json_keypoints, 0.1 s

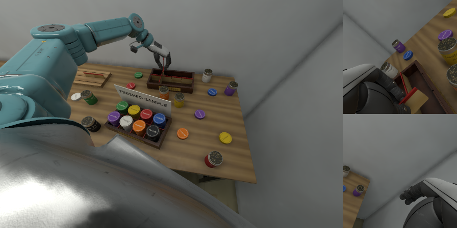R 452 -137 455, 0 0 -100, 100 0 0, 96, tips 15 -12 123, 21 106 124, 4 106 125. L 582 365 119, 5 -4 -100, -50 86 -5, 0, tips 15 -41 124, 21 -54 125, 4 -53 125. Base. Head 31 57. Camera 128 37 509, 47 29 -84, 52 -85 0
{"right": {"points": [452.3, -137.4, 574.9, 394.2, -137.5, 454.9, 510.2, -137.4, 454.8], "thumb": [15.1, -12.0, 123.1], "index": [21.2, 105.6, 124.3], "middle": [4.1, 106.3, 125.3]}, "left": {"points": [576.5, 369.3, 238.5, 577.0, 373.6, 118.2, 587.0, 356.3, 119.3], "thumb": [14.9, -40.8, 124.3], "index": [20.9, -54.3, 125.2], "middle": [3.7, -53.4, 125.2]}, "base": [0.0, 0.0, 0.000], "head": [0.549, 0.993]}

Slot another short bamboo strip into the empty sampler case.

{"right": {"points": [452.5, -137.5, 574.7, 394.3, -137.5, 454.8, 510.3, -137.4, 454.6], "thumb": [15.0, -12.0, 123.1]}, "left": {"points": [580.8, 344.1, 233.4, 584.0, 346.9, 113.0, 591.2, 328.3, 114.5], "thumb": [15.7, -54.2, 119.4], "index": [20.2, -46.3, 122.6], "middle": [4.4, -48.1, 123.4]}, "head": [0.551, 0.991]}
